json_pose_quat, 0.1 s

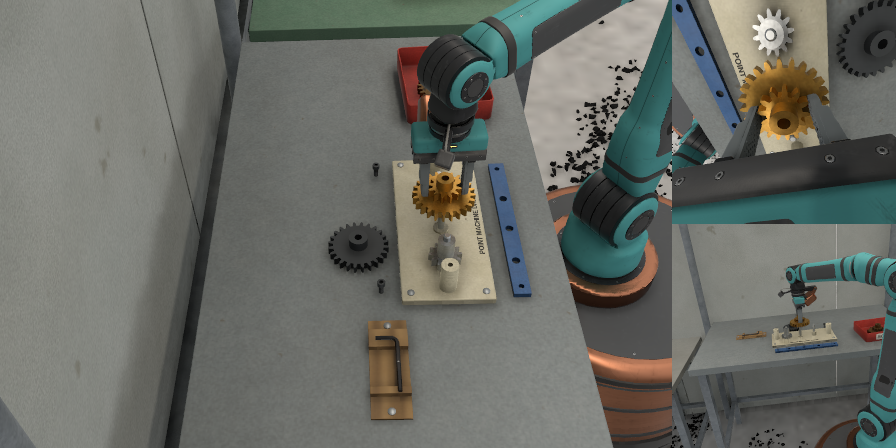R 439 313 115, 0 0 -100, 99 16 0, 54. Camera 469 1198 971, 11 -67 -73, -99 -13 -4
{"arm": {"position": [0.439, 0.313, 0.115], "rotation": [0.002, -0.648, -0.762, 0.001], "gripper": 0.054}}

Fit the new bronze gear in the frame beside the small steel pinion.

{"arm": {"position": [0.438, 0.312, 0.113], "rotation": [0.002, -0.658, -0.753, 0.002], "gripper": 0.043}}
